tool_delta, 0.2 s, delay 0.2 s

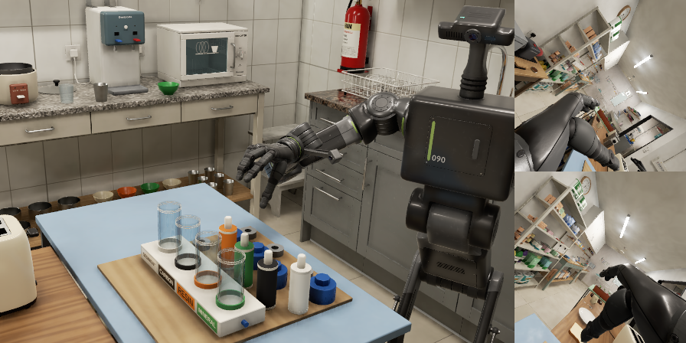R 13 462 1127, -44 67 -60, -36 -74 -56, 96, tips 15 -12 123, 24 105 124, 6 106 125, -10 40 66, -21 39 60. L 497 373 957, -96 -16 22, 21 5 98, 96, tips 15 12 123, 21 -106 124, 4 -106 125, -13 -107 122, -28 -104 102. Base. Camera 1610, 1 35 94, 100 -4 0

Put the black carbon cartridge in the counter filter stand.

R513462512532518550500t500500500i499500500r501500500l500500500 L500500500500500500500 B500500500
